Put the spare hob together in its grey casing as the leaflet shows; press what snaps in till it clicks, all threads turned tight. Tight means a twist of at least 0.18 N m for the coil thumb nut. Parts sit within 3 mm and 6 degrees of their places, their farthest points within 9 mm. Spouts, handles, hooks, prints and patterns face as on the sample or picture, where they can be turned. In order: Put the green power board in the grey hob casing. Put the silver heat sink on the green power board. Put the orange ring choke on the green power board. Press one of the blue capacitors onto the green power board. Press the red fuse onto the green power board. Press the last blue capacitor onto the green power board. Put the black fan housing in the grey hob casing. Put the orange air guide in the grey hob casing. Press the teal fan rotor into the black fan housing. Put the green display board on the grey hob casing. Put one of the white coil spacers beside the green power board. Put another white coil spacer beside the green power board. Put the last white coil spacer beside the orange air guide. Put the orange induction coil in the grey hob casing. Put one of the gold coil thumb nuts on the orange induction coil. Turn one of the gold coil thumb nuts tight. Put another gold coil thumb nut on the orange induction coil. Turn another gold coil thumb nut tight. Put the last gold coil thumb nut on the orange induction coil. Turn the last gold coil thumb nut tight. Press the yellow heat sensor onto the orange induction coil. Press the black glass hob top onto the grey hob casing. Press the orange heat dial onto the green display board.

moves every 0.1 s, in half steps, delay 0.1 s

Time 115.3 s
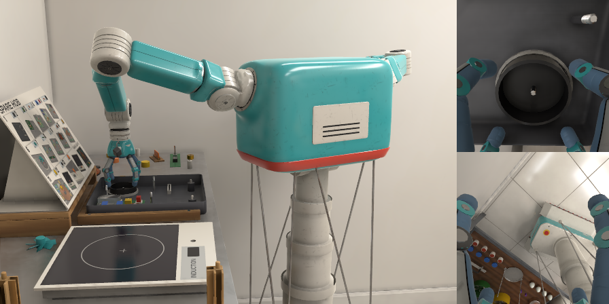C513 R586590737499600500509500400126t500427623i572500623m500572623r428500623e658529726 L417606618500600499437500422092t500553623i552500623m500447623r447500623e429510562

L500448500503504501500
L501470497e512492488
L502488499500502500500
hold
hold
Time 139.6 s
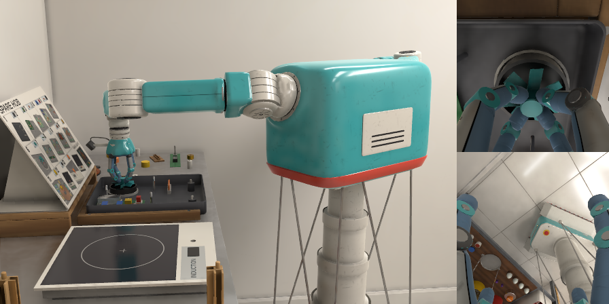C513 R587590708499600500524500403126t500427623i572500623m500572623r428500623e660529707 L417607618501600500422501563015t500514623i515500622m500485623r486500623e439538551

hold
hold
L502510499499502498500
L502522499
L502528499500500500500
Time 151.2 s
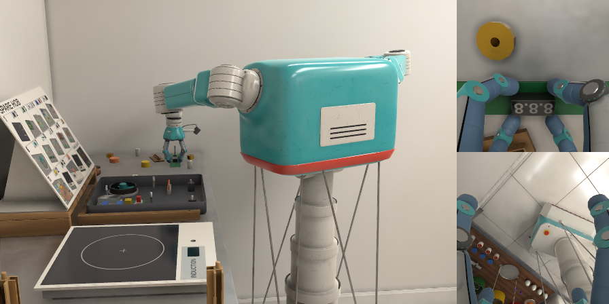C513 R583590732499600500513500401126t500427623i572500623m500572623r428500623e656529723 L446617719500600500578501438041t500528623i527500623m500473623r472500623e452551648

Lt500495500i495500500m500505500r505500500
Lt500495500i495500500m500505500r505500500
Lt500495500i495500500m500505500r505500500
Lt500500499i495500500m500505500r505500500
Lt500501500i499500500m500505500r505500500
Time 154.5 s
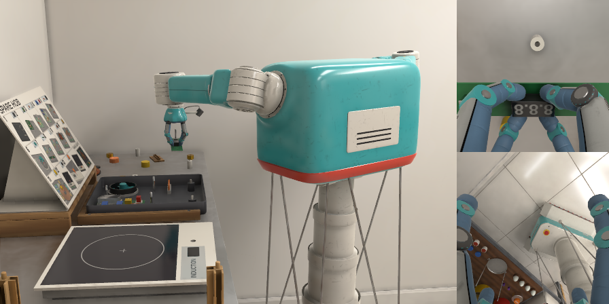C513 R587590714499600500520500402126t500427623i572500623m500572623r428500623e660529712 L451596691500600500581500441023t500519623i519500622m500482622r482500622e456540622

Li482498491r517498491 B479503521
Li482498491r517498491
R499500503 L497502505i482498491r517498491
Li482498491r517498491
Li482498491r517498491
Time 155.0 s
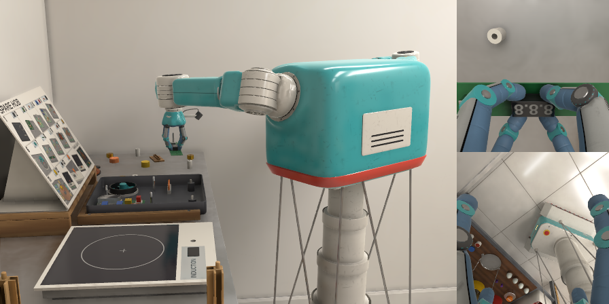C513 R586590708500600499524500403126t500427623i572500623m500572623r428500623e659529708 L451597680500600500584500445023t500519623i519500622m500482622r482500622e461540608

Li482498491r517498491
Li482498491r517498492
Li482498491r517498492
Li482498491r517498492
Li482498491r517498491
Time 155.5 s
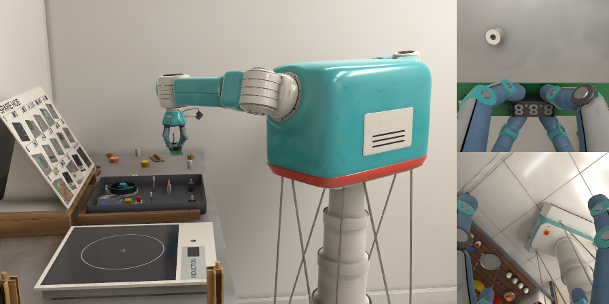C513 R586590708499600500524500403126t500427623i572500623m500572623r428500623e659529708 L451596679500600500584500445023t500519623i519500622m500482622r482500623e461540608

Li482498491r517498491
L503498489i482498491r517498492 B500500500
L509498468i482498491r517498492
L513498440500502500500i482498491r517497491
L519500419500504500500i482497491r517497491
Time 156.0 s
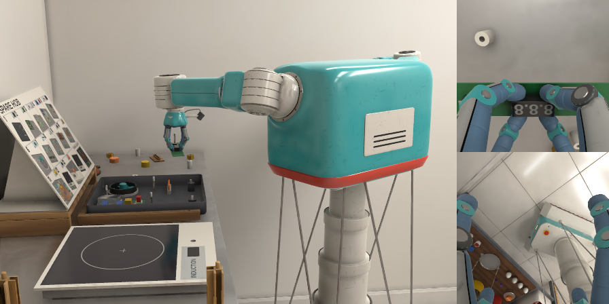C513 R587590707499600500524500403126t500427623i572500623m500572623r428500623e659529707 L453596675499600500584501445023t500519623i519500622m500482622r482500623e459540604

L522502406500504500500i482497491r517497491
L526500398500504500500t500486492i482497491r517497491
L528498398500504500500i482497491r517497492
L528500398500504500500i482497491r517497492
L526500398499504498500t500486493i482497491r517497492
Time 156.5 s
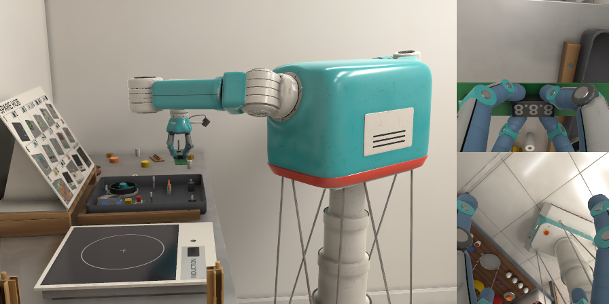C513 R586590708499600500524500403126t500427623i572500623m500572623r428500623e659529707 L458597650499600501582501442023t500519622i519500622m500482622r482500623e445539581

L526500398499504498500i482497491r517497492
L526500400500504500500i482497491r517497492
L528502398500504500500i482497491r517497492
L526502398500504500500i482497491r517497492
L525502403499504498500i482497491r517497492
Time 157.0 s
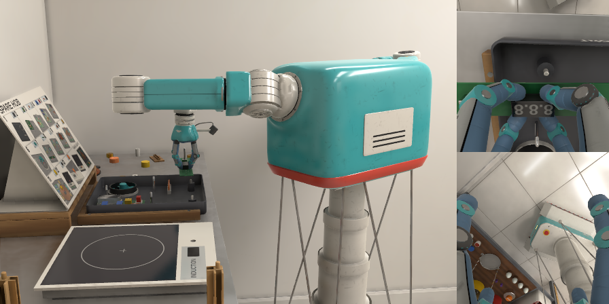C513 R586590708499600500524500403126t500427623i572500623m500572623r428500623e659529708 L465598622499600501579502439023t500519622i519500622m500482622r482500623e440536558

L524502407498504499500i482497491r517497492
L522502414i482497491r517497492
L518508434500502500500i482497491r517497492
L510516457i482497491r517497492
L506514477i482497491r517497492
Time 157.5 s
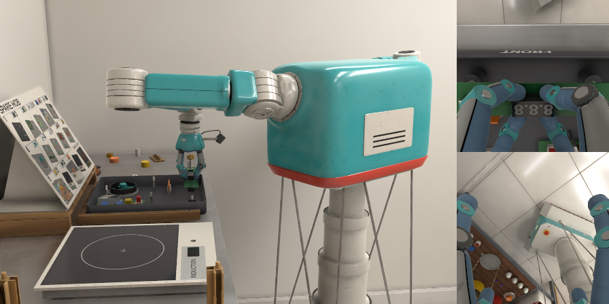C513 R586590708499600500524500403126t500427623i572500623m500572623r428500623e659529708 L471601601499600501578502437023t500519622i519500622m500482622r482500623e442531538

L502506493i482497491r517497491
Li482497491r517496491
Li482496491r517496491
Li482496491r517496492
L502504499i482496491r517496492
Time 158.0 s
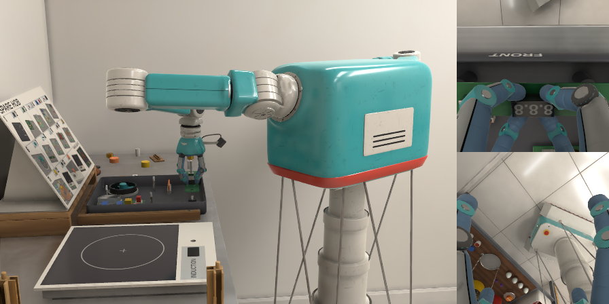C513 R586590708499600500524500403126t500427623i572500623m500572623r428500623e659529708 L471602599499600500578501437023t500519622i519500622m500482622r482500623e442531536

L502514499498500501500i482496491r517496491
L502518499i482496491r517496491
L502518499i482496491r517496491
L502516499i482496491r517496491
L502514499i482496491r517496491
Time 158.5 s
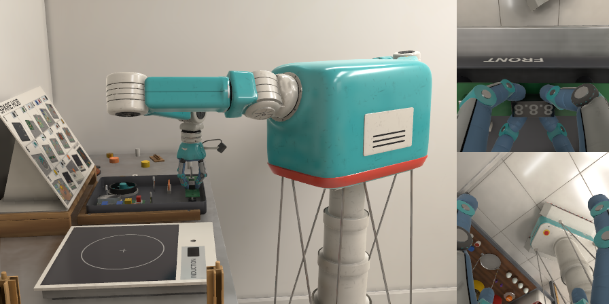C513 R586590708499600500524500403126t500427623i572500623m500572623r428500623e659529708 L471607599498600499578501437023t500519622i519500622m500482622r482500622e442534537

L502512499i482496491m500516492r517496491
Li482496491r517496491
Li482496491r517496491
Li482496491r517496491
Li482496491r517496491
Lt500493497i491498496m500508497r509498496
Lt500501500i499500500m500501500r501500500
L502496499t500501500i501500500m500499500r499500500
Lt500502500i502500500m500498500r498500500
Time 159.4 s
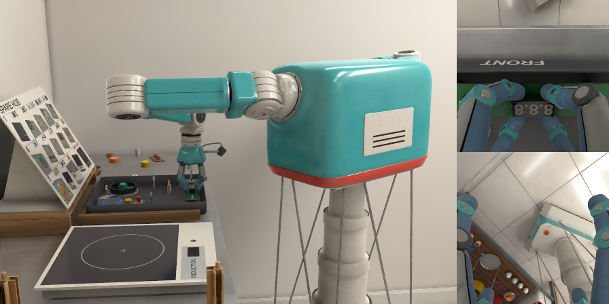C513 R586590708499600500524500403126t500427623i572500623m500572623r428500623e659529708 L471609599498600499578501437026t500520623i520500623m500481623r481500623e442535538

Lt500503500i503500500m500497500r497500500
Lt500507500i507500500m500492500r492500500
Lt500507500i507500500m500491500r491500500
Lt500504500i505500500m500492500
Lm500497500r497500500
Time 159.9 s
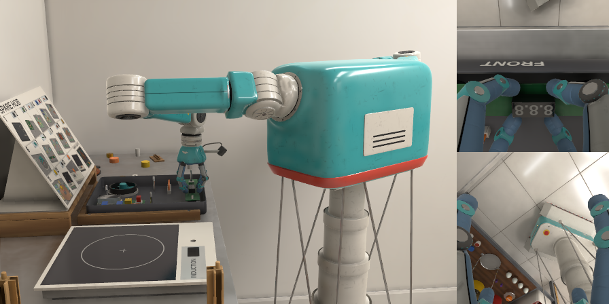C513 R586590708499600500524500403126t500427623i572500623m500572623r428500623e659529708 L472609599499600499578501437041t500528623i527500623m500473623r473500623e442535538

hold
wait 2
L500496500
L500492500
L499482498
L501474498
